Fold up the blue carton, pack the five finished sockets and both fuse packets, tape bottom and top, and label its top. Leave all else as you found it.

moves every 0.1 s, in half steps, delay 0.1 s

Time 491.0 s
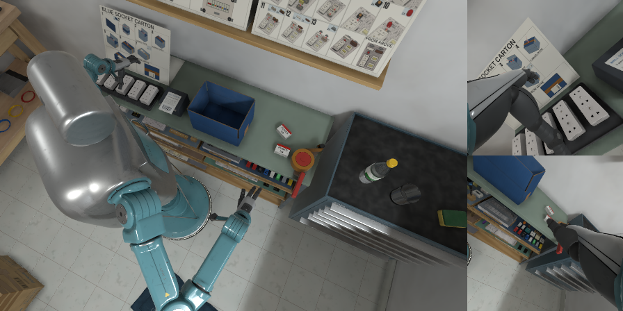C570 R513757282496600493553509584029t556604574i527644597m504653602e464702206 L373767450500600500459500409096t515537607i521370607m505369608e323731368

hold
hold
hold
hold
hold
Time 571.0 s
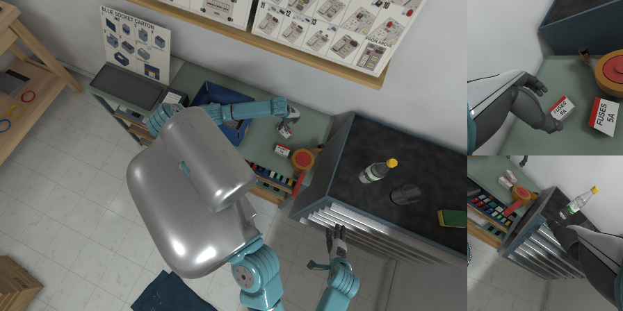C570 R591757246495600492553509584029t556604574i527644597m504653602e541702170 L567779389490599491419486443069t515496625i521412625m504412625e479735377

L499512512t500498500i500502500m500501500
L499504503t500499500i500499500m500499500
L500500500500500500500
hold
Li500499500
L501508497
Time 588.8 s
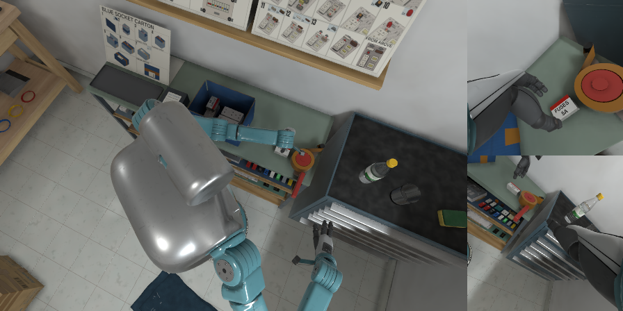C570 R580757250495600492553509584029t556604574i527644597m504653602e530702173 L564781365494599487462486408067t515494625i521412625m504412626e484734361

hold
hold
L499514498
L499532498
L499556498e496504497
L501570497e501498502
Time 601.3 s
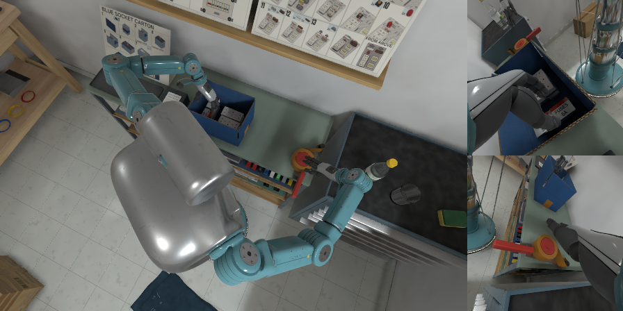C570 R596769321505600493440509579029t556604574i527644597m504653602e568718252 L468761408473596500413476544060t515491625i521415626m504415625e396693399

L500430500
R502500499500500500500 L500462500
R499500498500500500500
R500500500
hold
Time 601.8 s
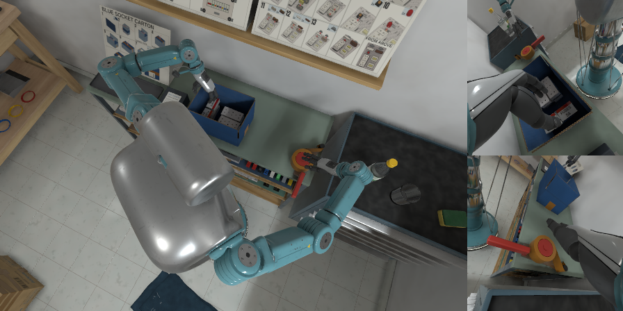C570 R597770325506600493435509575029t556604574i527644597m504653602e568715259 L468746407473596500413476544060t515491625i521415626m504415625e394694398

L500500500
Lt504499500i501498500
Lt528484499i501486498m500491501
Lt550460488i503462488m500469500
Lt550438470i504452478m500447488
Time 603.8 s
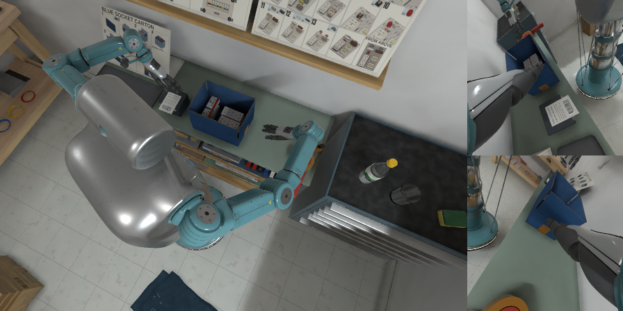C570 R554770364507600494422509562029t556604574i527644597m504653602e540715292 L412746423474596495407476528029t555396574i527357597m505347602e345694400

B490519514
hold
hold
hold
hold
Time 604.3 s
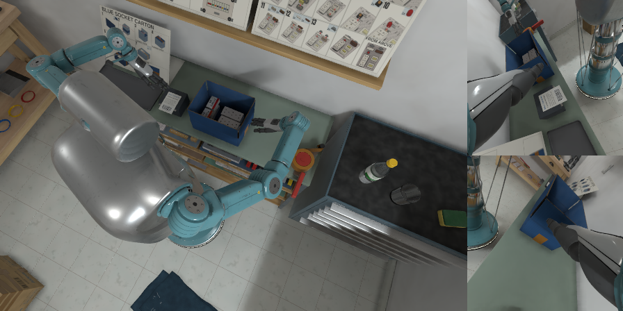C570 R546770371507600495420509560029t556604574i527644597m504653602e530715300 L401746424474596494406476524029t555396574i527357597m505347602e331694399

hold
hold
hold
hold
L502500499
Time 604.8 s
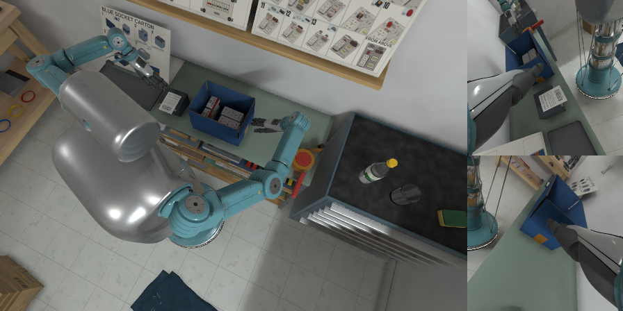C570 R545770371507600495420509560029t556604574i527644597m504653602e531715300 L401746424474596494406476524029t555396574i527357597m505347602e331694399

L507500496499502494500
L518498491496506488500
L529496487494510480500
L541492483494514472500e500502500
L551488477494514463500e502504499
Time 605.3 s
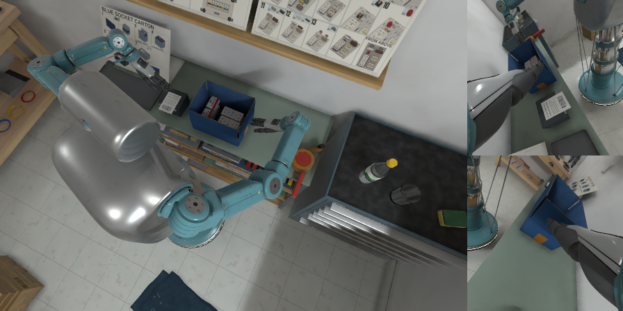C570 R545770371507600495420509560029t556604574i527644597m504653602e530715300 L406745422483598492405486530029t555396574i527357597m505347602e331695399

L561482474493514456500e502506499
L568474475493512449500e500510496
L575466478495508444500e503512496
L578456485495502439500e503514496
L580448496497496436500e504514498
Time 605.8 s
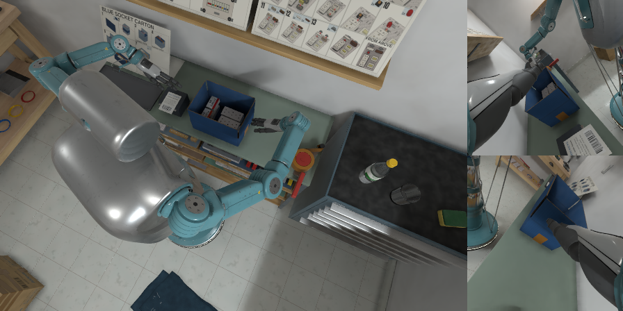C570 R545770371507600495420509560029t556604574i527644597m504653602e530715300 L425739416525596487412528539029t555396574i527357597m505346602e332696399

L576444511499488435500e503516496
L570442526501476438500e504518495
L562448544501466443500e504520495
L551458561501456452500e504520495
L537474578502448465500e507520496
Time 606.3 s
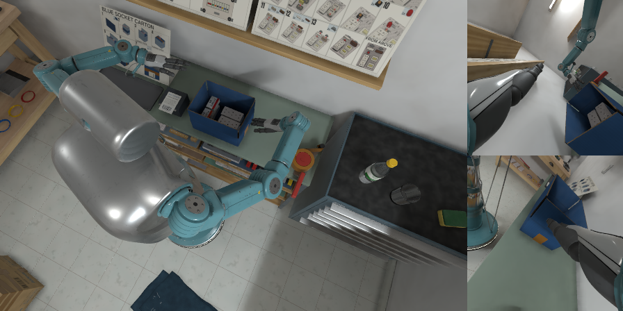C570 R545770371507600495420509560029t556604574i527644597m504653602e530715300 L445724422572570497433570525029t555396574i527357597m505346602e333699399

L522494588500444479500e507520496
L508518591499442494500e508518498
L495544589496442509500e506516499
L482566577493448524500
L472582562489456535500e508512502
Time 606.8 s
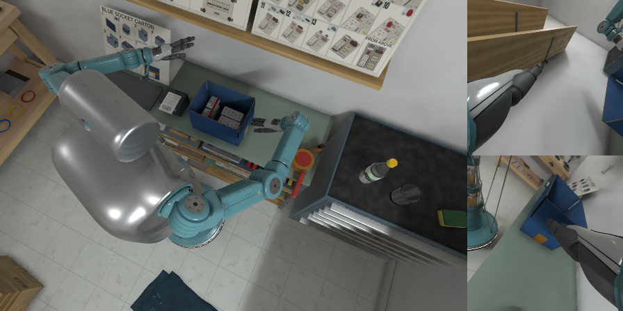C570 R545770371507600495420509560029t556604574i527644597m504653602e530715300 L448727446569565532434575491029t555396574i527357597m505346602e335703399

L465588544490466544500e508512502
L459592522487480552500e508510502
L455588501485492556500e507504505
L455578483482504555500e508502507
L456566469480516552500e507498510
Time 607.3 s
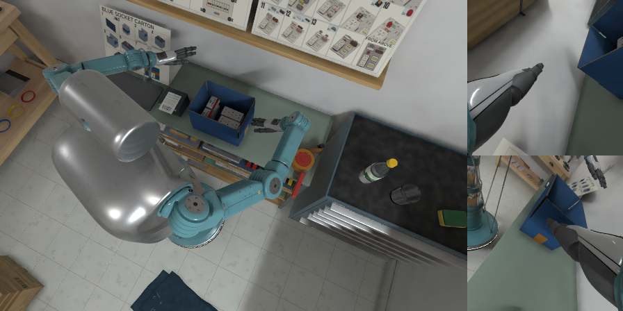C570 R545770371507600495420509560029t556604574i527644597m504653602e531715300 L436751453528590534413539469029t555396574i527357597m505346602e337705400

L460552460480526547500e507498510
L464536454481532540500e507498510
L468524449479536534500e506498508
L473514449480536526500e506496508
L477506453481536519500e505494509
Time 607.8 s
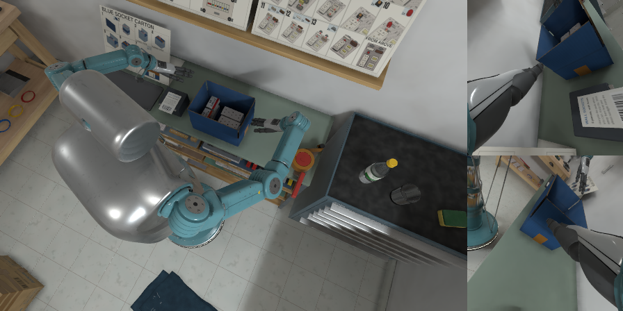C570 R545770371507600495420509560029t556604574i527644597m504653602e531715300 L426762441499599514400500491029t555396574i527357597m505346602e338705402

L480500458484534513500e504496507
L486496465487530509500e503498505
L488494470489524506500e505498504
L490496478490518503500
L495498487494512501500
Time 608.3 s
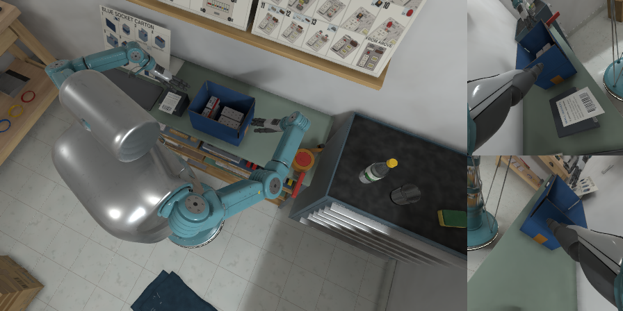C570 R545770371507600495420509560029t556604574i527644597m504653602e531715300 L421761430492600504402492518029t555396574i527357597m505346602e339704403

L499498494496506502500
L499500498
hold
hold
R498500501 L502500499
R491496505 L513508495
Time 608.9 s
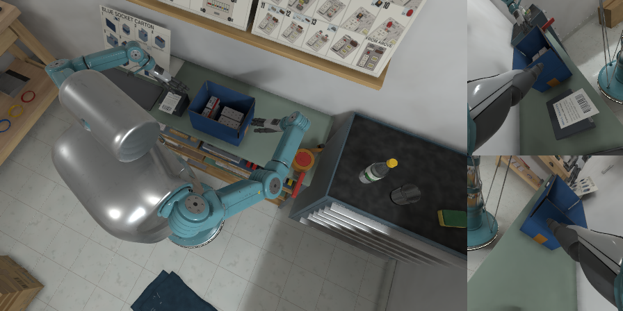C570 R545770371507600495420509560029t556604574i527644597m504653602e530715300 L420761429491600502403491522029t555396574i527357597m505346602e339704404

R482492509 L526518489
R471490513501500502500 L539528479499498498500
R466492516 L546530475
R469496514502500504500 L542524480500500496500
R477500512502500504500 L529514487500500496500
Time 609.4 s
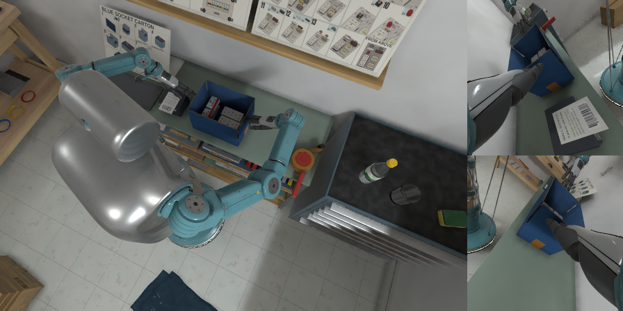C570 R539768374507600495420508560029t556604574i527644597m504652603e529716300 L429767425492600501403492522029t555396574i527357597m505346602e344710404

R486500508502500504500m500502498 L512506493500500496500
R491500505m500503497
hold
Rm500503497
Rm500503496
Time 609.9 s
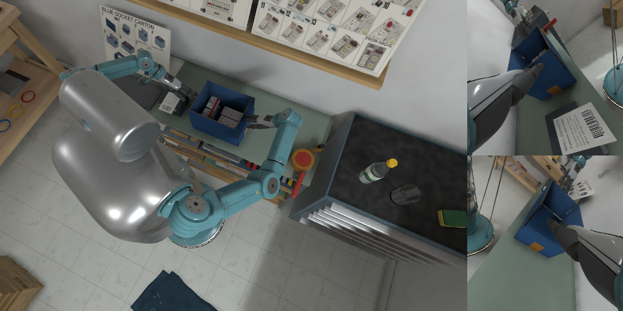C570 R537768375505600496420506560028t556604574i527644597m504650606e529717300 L431768424495600501403494522029t555396574i527357597m504347603e346714403

R491502505501498502500 L507504496499500498500
R480510509505498504500m500505493 L517510493499500494500
R467522515506498508500 L530522488497500490500m501498498
R456536519509500513500m501507491 L542538482497500486500
R450548517510500515500m502507490 L548550483496500484500
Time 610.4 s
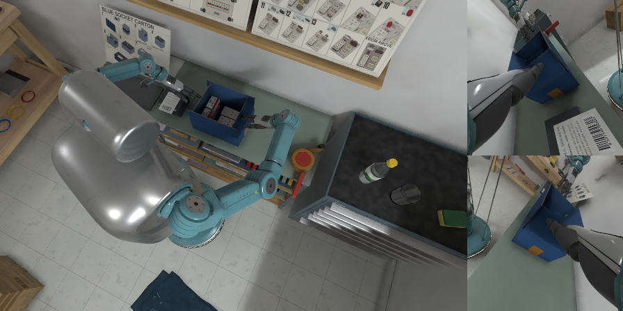C570 R533771377501600500420501560027t556604574i527644597m503649607e527719301 L436771422500600500402500521029t555396574i527357597m505347603e347716402

R451558510510498515500m502508489 L547558491498500483500
R457564500510498515500m502507490 L542562502498500483500m499499498
R461568491510498515500m503506490 L535568511496500484500m498499499
R470566486508498511500m504504492 L528564514497500486500
R482554487506498508500m504503494 L519552515500500491500m496502502
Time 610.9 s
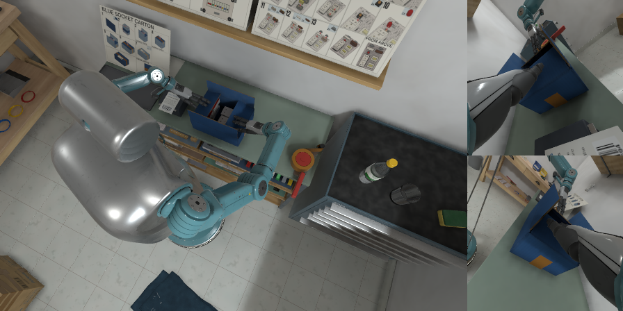C570 R521786378486598510422483560031t556604574i527644597m502657598e520726301 L447786421517598496404518522031t555396574i527357597m507343597e355728396

R488536490m504501495 L510534510500498496500i500499499m496504504
R494520494500498500500i502498503m502497500 L504518507m496504504
Ri503497504m499495507 Li499500499m496503503
Rm498496508 Lm496504506
Ri504497503m498497507 Li498500500m496505506
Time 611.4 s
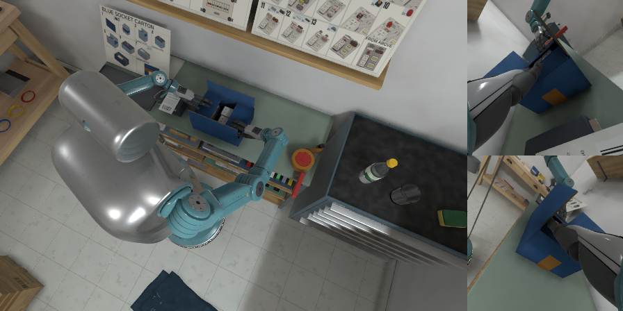C570 R519791377482598513422478559032t556604574i525646594m506656596e518729300 L449791422522597495405522522032t555396574i528355595m505344598e360732394

Ri503497503m498497506 Li498502502m496504505
Ri502497503m498496505 L502506504i499502503m496506506
Ri501497503 L509506504500500500500i500502502m496506507
Rm499498502 L519508506497502495500i501501501
Ri500498502m499497504 L535510506496504488500m497505506
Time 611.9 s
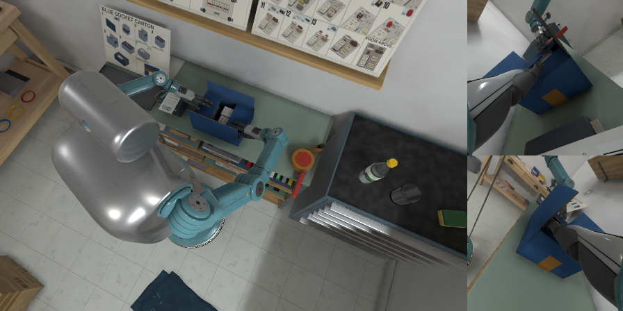C570 R519791377482598513422478559029t556604574i528642598m504654601e517729300 L450791422523597495406524522030t555396574i526357597m504346601e360733394

Ri500498502 L550514505495504487500
L559512500495506487500
Ri500499501m500498502 L562508497496506488500m500503503
Ri499500501 L562504497498506492500m501502502
L561504495499508494500
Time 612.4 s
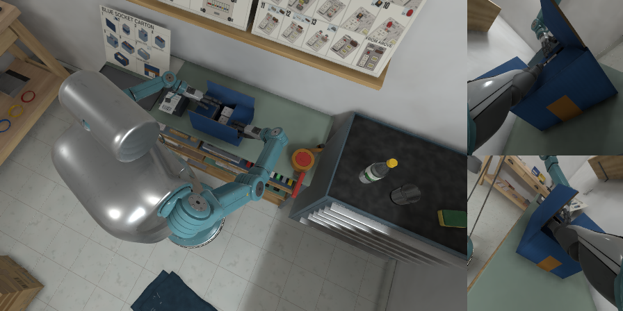C570 R519791377482598513422478558029t556604574i528642598m504654601e517729300 L464793422535593490411537526028t555396574i527357597m502349605e373738393

R502504499499500498500m499497504 L560506493499508494500m501500500
Ri499500501 L560508493498508492500m502499498
Ri499499501m500497504 L558516494499508494500m502497497
Ri499499500m500497503 L552524495500506496500m501497497
Ri500500499 L538526495499504498500
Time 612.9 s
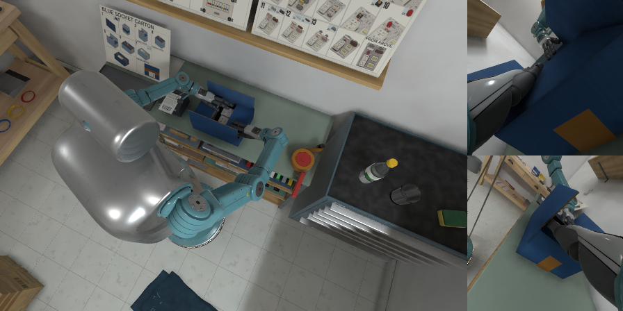C570 R519791377482598513422478558029t556604574i527642599m504654602e517729300 L479795420540590485416543532029t556396574i527357597m504348603e389739394

Rm500498501 L524524498500502500500
Ri500502497m500498501 L513516500t500500501
Ri500502496
Ri500502496m500498502 Lm500501501
Ri500502495m500499501 Lt501500500
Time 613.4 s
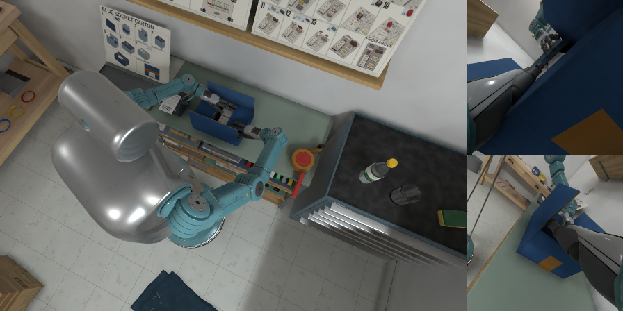C570 R519792377483598513422479558027t556604574i526641600m504652603e517729300 L484798420541590484416544533030t556396575i527357597m504346601e398738395

Ri500502495 Lt500500501
Ri500501497 L499510498t501500500
Ri500501500 L499514498t501500500
Ri500499503 L499516498t500500499m500502502
Ri500500501m501500501 Lt501500500
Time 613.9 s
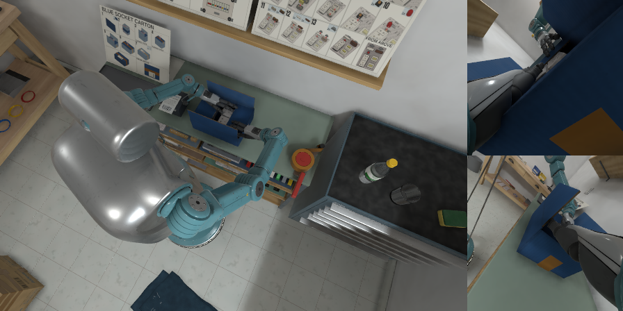C570 R519792377483598513422479558029t556604574i526644596m504652603e517729300 L484799420541590485416544533031t557397575i527357597m504346601e398738395

Lt498499500
Lm500503503
Rm500501499
R503498501 L501512497497502499500t500500499m500503504
R510484493500502500500
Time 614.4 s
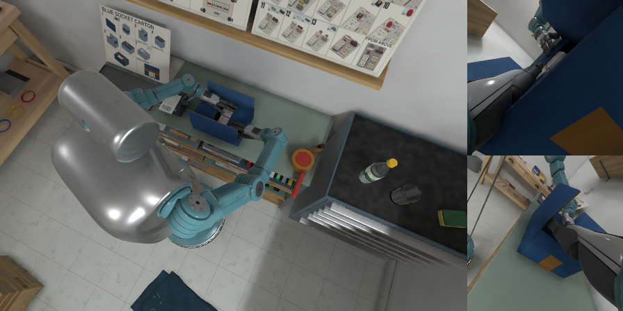C570 R519792377483598513422479559029t556604574i526643597m505653603e517729300 L484799420540590485416543533030t555396575i527357597m505346601e398738395

R516468480499506498500 Lt500500499
R532456458496512497500 Lt499500500
R546450437496516497500 Lm499503504
R553454422495518496500
R549458417494518494500t503499500
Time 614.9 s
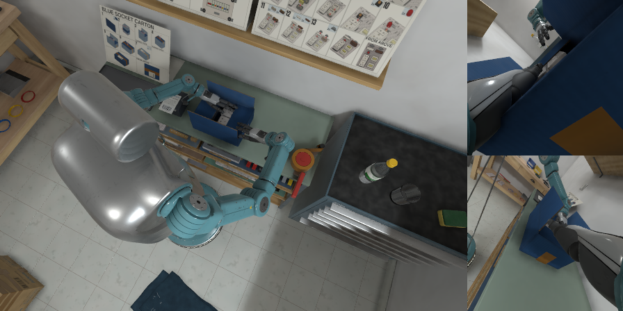C570 R527782366487598512427482566029t554604575i526644597m505653602e522731287 L484799420541590485416543533030t554396574i527357597m505346602e398738395

R520464419493520495500t501500500e517498396 Lt500500501m499504504
R483470418494522497500 Lt501500501m499505505
R452474419494524497500 Lt500500501m499504504
R435474421496524497500t501500500 Lt501500500m499502502
R423478448497520499500 Lt502501500
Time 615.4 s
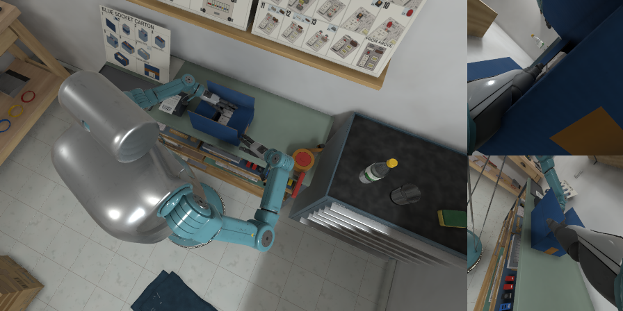C570 R525773345494599508441490580029t556604574i526644597m505653602e524731259 L484799420541590485416543533029t555396575i527357597m504347603e399738395

R414486478497514499500t499500500 Lt500500499
R405494512497510499500t497501500 Lt501500500
R399498531498506501500 Lm500502502
R397500544498504501500t499501500
R397500544498504501500
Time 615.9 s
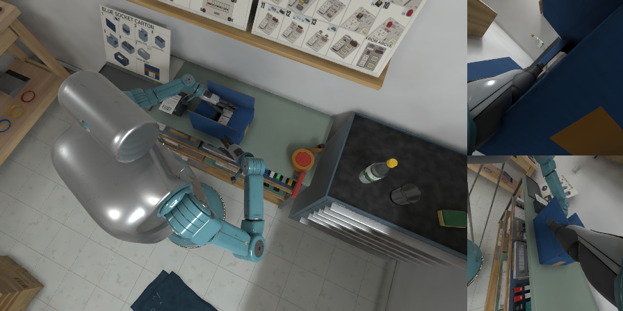C570 R501770343496600507451492587029t554604575i526644597m505653602e517735249 L484799420540590485416543533030t557396574i527357597m504347602e399738395

R397500544e444544553 Lt499500500
R398498543500504500500t498501500
R407496547500504500500t496501500
R425492551500504500500 Lt499499500
R462490557t501500500
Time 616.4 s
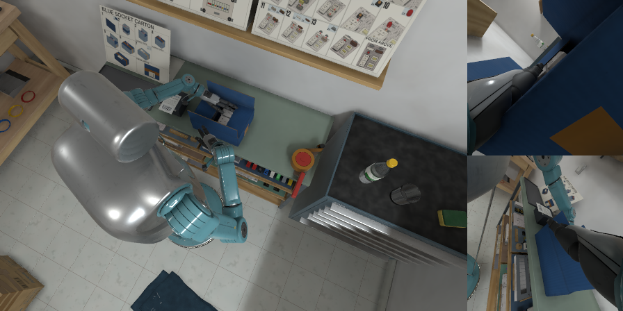C570 R475770355497600506454493588028t553605574i526644597m505653602e503745264 L484799420540590485416543533030t556396574i527357597m504347602e399738395

R500488559501500502500t503499500
R520496559504500503500
R526506557506500503500
R526518552509500504500 Lm500503503
R530526548509500504500m497501498 Lt501500500
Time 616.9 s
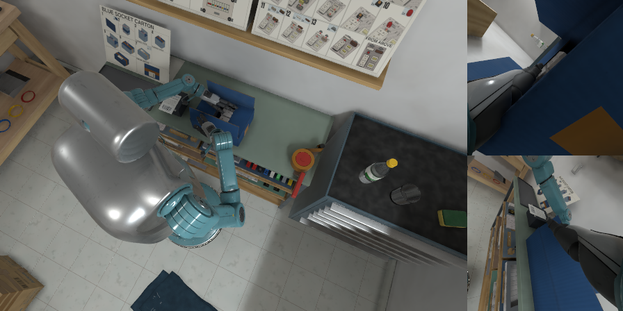C570 R475769369495599509454490588028t555604574i526644597m508652604e501746277 L484799420540590485416543533029t555396574i527357597m504346602e399738395

R538530537506502503500m496502497
R547532525504502503500 Lt501501500
R558532512504504503500m491501499 Lm500503503
R563532503504504503500m490500501
R563530496m489498503 Lt498499500m500503504
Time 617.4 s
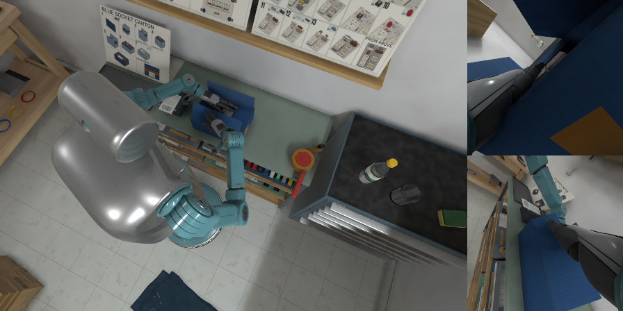C570 R485776376492598516453482587031t555604574i526644597m511656598e504744279 L484799420540590485416543533030t558397574i527357597m504347602e399738395

R565530490501504502500m491498503 Lt497499500m500504504
R566528487m491497505 Lm500503504
R565530486500506500500m490496505 Lt501501500
R565530486498506501500m489493508e510494485 Lt499500500
R563530482499504503500m490491510 Lt501500500m500502503
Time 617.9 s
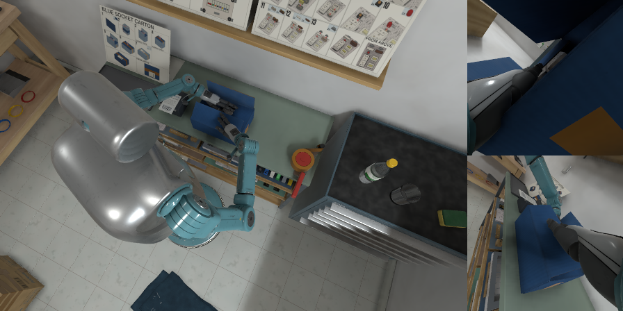C570 R499782373491598520454478586032t555604574i526644597m506660594e510742274 L484799420540590485416543533029t555396574i527357597m504347603e399738395

R553526485m492492509 Lt499500500
R541522487 Lt501500500m500503503
R526516493m495493508 Lt499500500m500506506
Rm496493509 Lt501500500m500505505
Rm497492510 Lt500499500m500501501
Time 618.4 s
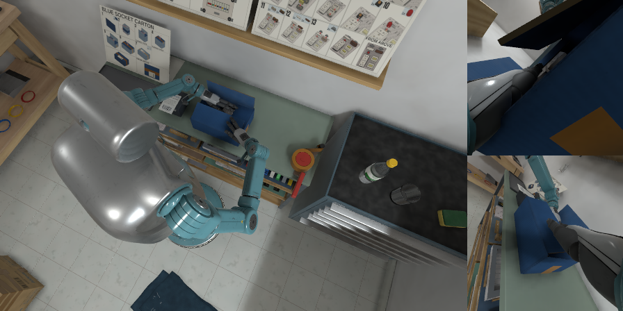C570 R508785370489597521454477586031t555604574i526644597m501657597e512741272 L484799420541590485416543533029t554396574i527357597m504348603e399738395

Rm497490511
Rm498491510 Lt501500500m500501500
Rm499490510 Lt499500500
R505508497497502499500m499490510 Lt498499501
Rm500490510 Lt500501500m500503503
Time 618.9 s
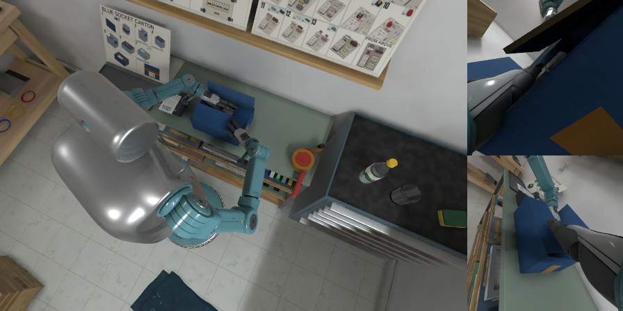C570 R508785371490597521455477586029t555604574i526644597m502654601e512741272 L484799420540590485416543533029t555396574i527357597m504346601e399738395

Lt501501500
R505512497m501491509 L496502500t496499500
R505518497498502501500 L491490505498500501500t494497500
R503526496 L484462508501496506500t499499500m500503504
R501532493498500501500m500492509 L472432508504494512500m500503504
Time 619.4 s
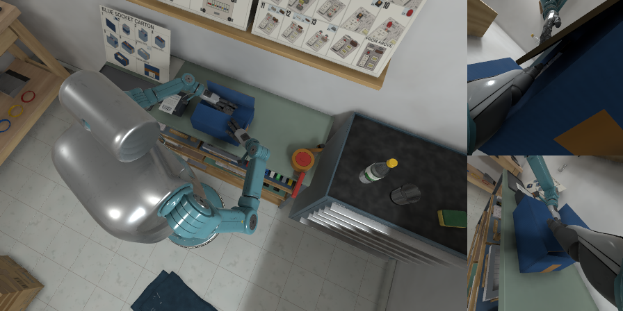C570 R509787371489597522456475586029t555604574i526644597m504653602e512741272 L483797421539591485416542533029t554396574i527357597m505347602e398738395

R499530494 L468418499504488516500
R499524494 L469420489503480519500m500499499
R499518494m502493508 L471428484501474520500m500497497
R500516491m502493507 L472432481500470518500
R498514492 L474434480500470518500t499500500
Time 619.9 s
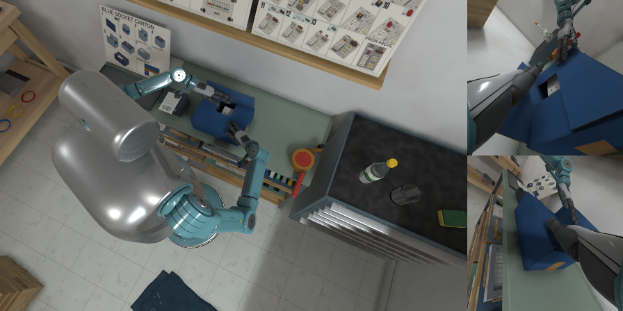C570 R509791371488597523456474586029t555604574i526644597m502654602e510742272 L475778420526596494406527520029t556396574i527357597m504347603e378735398

R498514492m503492508 L474436482501470520500
R499514494m503493507 L479440486501468520500
R498514492m504492508 L487444489500468521500
Rm504491509 L501454497497468520500
Ri501499501m504490510 L515464508495468521500
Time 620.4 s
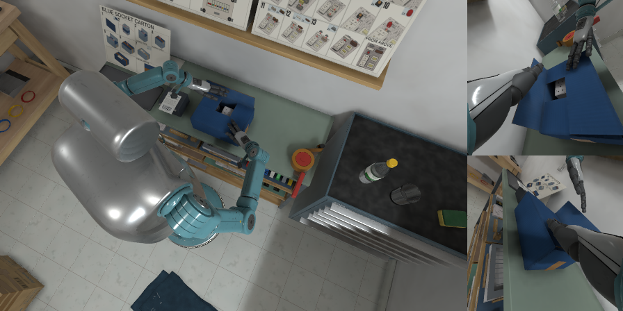C570 R508791371488596524456473586030t555604574i526644596m502655600e510742272 L469762416510600500401510492030t555396574i527357597m504346602e372732400

R499512494m505489510 L524470515495468521500
Rm505489511 L526470515495468521500
L527474513496470518500
Ri500499501 L525480514496472518500
Rm505489511 L519502510496480514500
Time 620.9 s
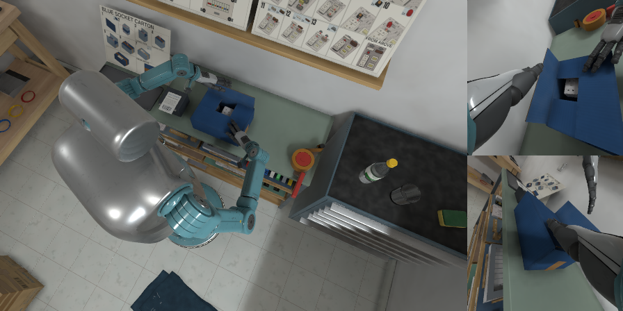C570 R509791371488596524457473586030t555604574i527644596m504654600e510742272 L474755419493600496407492465030t555396574i527357597m504346602e387732404

L510530506498488508500
Rm505488512 L503544501
Ri499499502 L500538500
L502524499
Rm505488512
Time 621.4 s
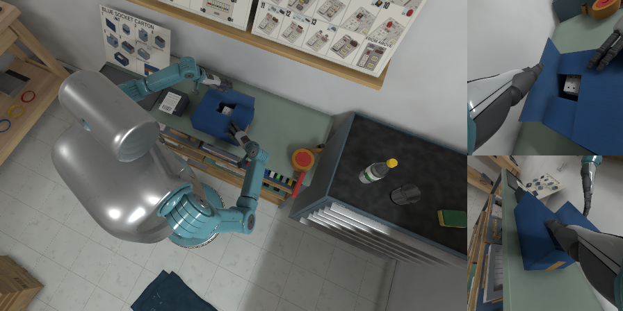C570 R509791371488596524457473586030t555604574i527644597m504654601e510742272 L476762420488599494411486458030t555396574i527357597m504346602e393733403

Ri499497503 L500504500i500500501
Ri499496504
Ri499497502m505488512
Ri500500499 L499500498i499500500
L495502491502500499500i500501501
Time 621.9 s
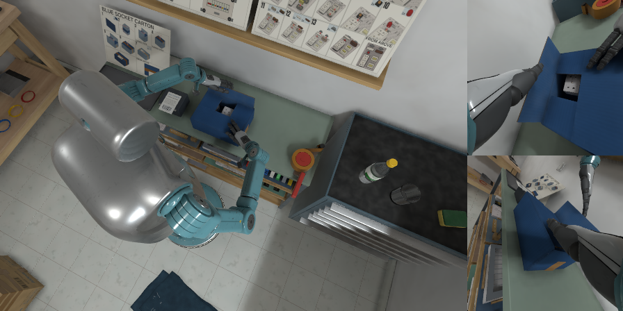C570 R509791371488596524457473586029t555604574i527642598m504653602e510742272 L476762420488599494410487458030t555396574i527356596m504346602e392733402

R499514489i500499501 L491504480501500497500
L485506467502500495500i500501500
L481510460504500491500
L482518458506500490500i501502502
L485522458505500488500i502502502
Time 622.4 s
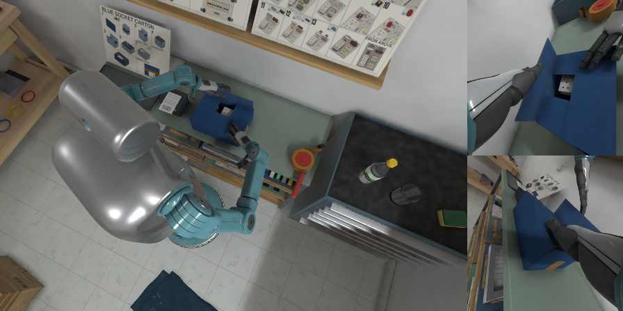C570 R509791371488596524457473586029t555604574i527643597m506654602e510742272 L473764414493600497410492457030t555396574i524355594m504346602e387736399

Rm502488512 L485528460505502488500i504502503
Rm501488511 L484534461507502487500
Ri499499502 L485538463507502487500i505503504
L485540467508504485500i505505506
Ri499500501m500489511 L486544474508504485500i505506506
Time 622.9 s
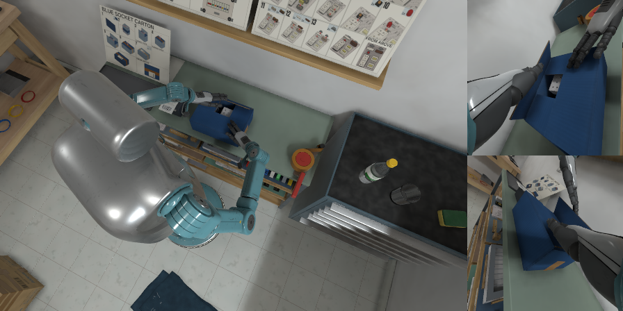C570 R508791371488596525456472586029t555604574i527643598m506653602e510742272 L470771405505600502411506456031t555396574i525353593m504346602e376740391

Ri499500500 L484546479508502485500i505506507
Ri499501499 L483548482509502484500
Ri499499501 L482550487509502484500i503505506
Ri500501499m500488511 L484552491509502484500i502506507
Ri500499500 L486554494509502484500i501507508
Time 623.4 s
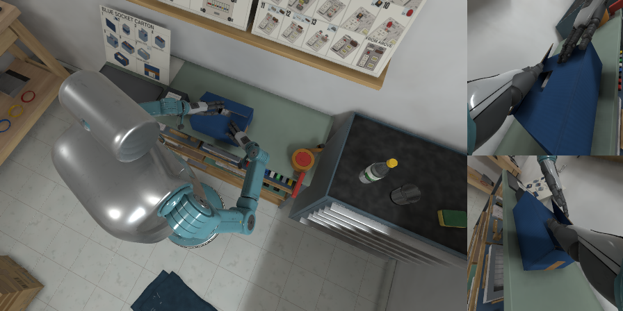C570 R508791371488596525456472585029t555604574i526643597m505654602e510742272 L467782401521597510413523457031t555396574i530354594m504346602e364742380

Rm500488511 L487554498509500484500i499508509
Ri501500500 L489550501508500485500
Ri501500500 L492540502506500490500i498508508
Rm500488512 L494530501504500495500
L496518502i497506507
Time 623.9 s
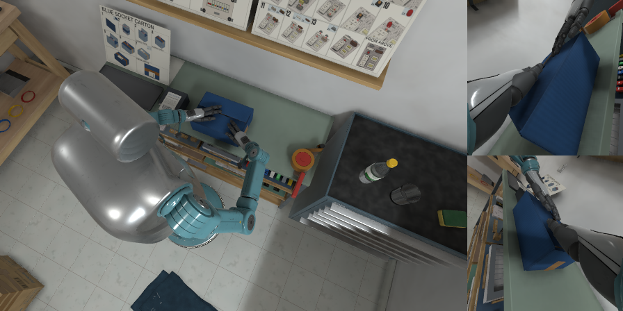C570 R508791371488596525456473585029t555604574i527644597m505653602e510742272 L466792401534593516416538460029t555396574i530358598m504346602e359743370

Li497506506
Rm500488512 Li496505505
Li496504504
Li496503504
R502504495 L499498503i496503504
